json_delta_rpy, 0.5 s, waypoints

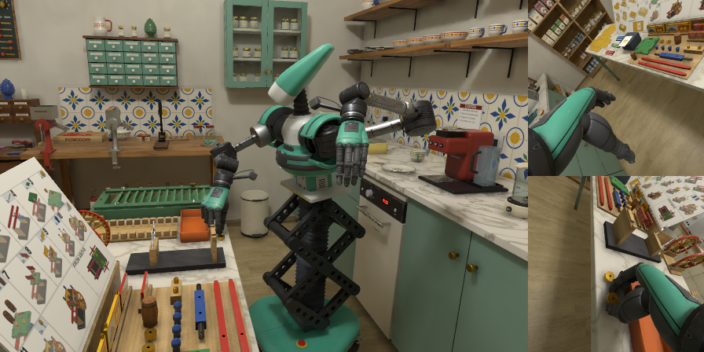R 459 219 878, -1 0 -100, 67 75 0, 18, tips 15 28 125, 24 62 125, 7 61 126, -10 40 66, -22 39 59. L 235 567 1130, 1 0 -100, -57 -82 -1, 96, tips 15 12 123, 21 -106 124, 4 -106 125, -13 -107 122, -28 -104 102. Base. Camera 779 1340 1366, -38 -89 -25, -92 39 2

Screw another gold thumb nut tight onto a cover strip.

{"right": {"position": {"x": 15.1, "y": -27.6, "z": 55.4}, "grip": 0.01, "thumb": {"thumb_x": 0.9, "thumb_y": 11.8, "thumb_z": -3.0}, "index": {"index_x": -1.5, "index_y": -4.2, "index_z": -1.8}, "middle": {"middle_x": -0.7, "middle_y": -6.7, "middle_z": -2.5}, "ring": {"ring_x": 0.0, "ring_y": 0.0, "ring_z": -3.0}, "little": {"little_x": 1.1, "little_y": 1.2, "little_z": -3.3}}, "left": {"position": {"x": 0.0, "y": 0.2, "z": 0.2}, "rotation": {"roll": -0.4, "pitch": 0.4, "yaw": 0.0}}}
